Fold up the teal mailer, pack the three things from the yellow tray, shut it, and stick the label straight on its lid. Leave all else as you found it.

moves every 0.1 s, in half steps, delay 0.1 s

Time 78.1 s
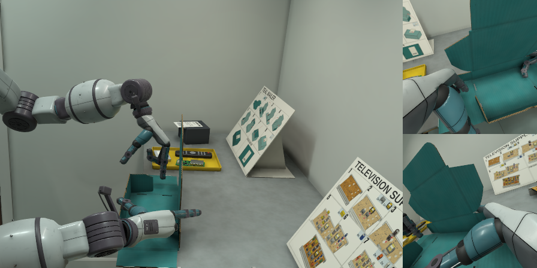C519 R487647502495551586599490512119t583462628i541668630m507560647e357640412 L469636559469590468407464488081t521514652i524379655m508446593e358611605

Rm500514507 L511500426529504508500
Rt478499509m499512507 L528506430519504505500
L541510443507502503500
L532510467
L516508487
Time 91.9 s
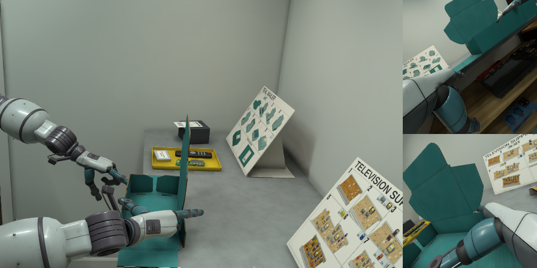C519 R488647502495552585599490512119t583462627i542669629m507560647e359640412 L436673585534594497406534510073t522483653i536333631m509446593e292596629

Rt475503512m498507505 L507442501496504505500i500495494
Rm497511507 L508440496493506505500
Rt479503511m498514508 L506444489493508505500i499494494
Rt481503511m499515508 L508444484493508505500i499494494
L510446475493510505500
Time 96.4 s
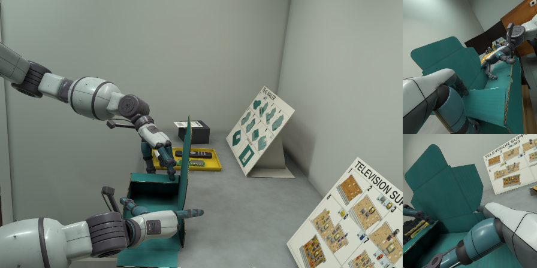C519 R488647502494551586599490513119t583466631i542668630m506560648e359640411 L484637549526593475435536567046t520485653i521391654m509446593e354588629

L508512499502502504500t504461492i504537496
L511514499505508507500m500500496
L514514496508512509500t506462490i503524494m500500496
L512514492510512510500t506465491m500500496
L510514490510510510500t507466491i502514496m500500496
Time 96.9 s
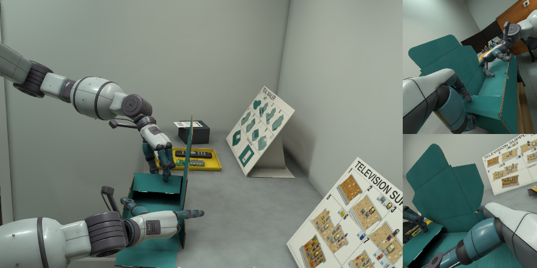C519 R489647502496551586599490510119t584467631i541669630m506560648e358640412 L484639551521595478438530573014t517469652i524422652m509446586e358586628

L509514489507508511500t508467491m500500496
L507516488508508509500t507472492i501508498m500500496
L506518487510508510500t507480495i500501500m500500497
R498544512t474492505m500505504 L506520487510510510500t506487497i499494502m500499497
Rm500508506 L509522486510510510500t506492499i498490503
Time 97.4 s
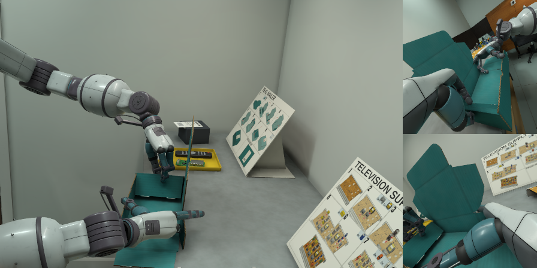C519 R489647502497551586599489510119t584467631i541669629m506560648e358640412 L484640551513598485442519579006t516463652i525426651m509446580e364584627

Rm500510506 L507524488510510510500t506495499i498489502m500498498
Rm500514507 L504526488511508509500t505497500i498491501
Rm500515508 L503524490509508508500t506498500i499493500m500499501
Rt475495506 L503522493509510508500i500498500m500501503
L505520494511510509500t506491499i501505500
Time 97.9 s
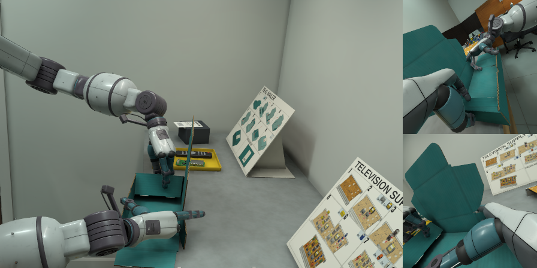C519 R489647502497552586599490509119t583463629i542669629m507559647e358640413 L484642550506600493449509585019t516467652i522411654m509444579e370582624

R498540509 L504520495511508509500t505483497i502514498m500501502
L501522496511508509500t505473493i503522495m500500501
L501522496511510509500t506471491i503521494m500499499
L503522493512512507500t506475494i502512497m500499498
L504522488514512509500t506484497i500500501
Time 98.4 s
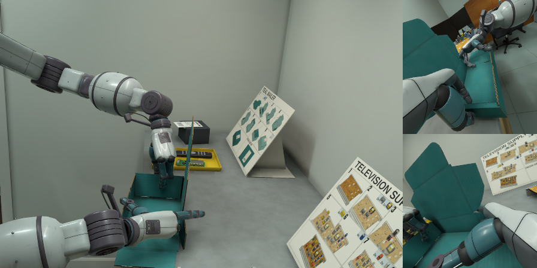C519 R489647502497552585599491509119t582463628i542669629m507559647e358640413 L483644551500600503457497590004t517460651i525428650m509445581e376580622

L504524488514510509500t505490499i499493503m500500498
L503528490514510509500t504494499i498490502
L502526491512510507500t504496500i498490502e526492487
L503520493511510506500t505497500i499492501m500500501
L504518495509508505500t504497500i499494501m500500503
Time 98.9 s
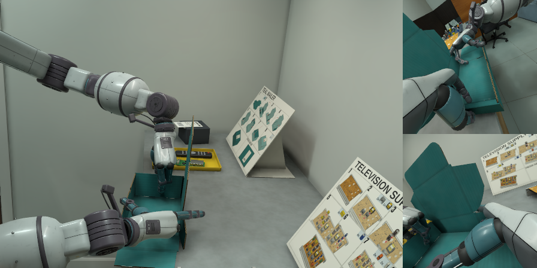C519 R489647502497552585599491509119t582463627i542669629m507559647e358640413 L483646550496599515466485593012t517464653i523418653m509444578e382577619

L504518498509508505500t503497500m500501504
L503516500509506505500t502497499i500497500m500501505
L503518500511506506500m500501505
L502518501509506505500i500498500m500500505
L504516501t500495499i500502500m500500504
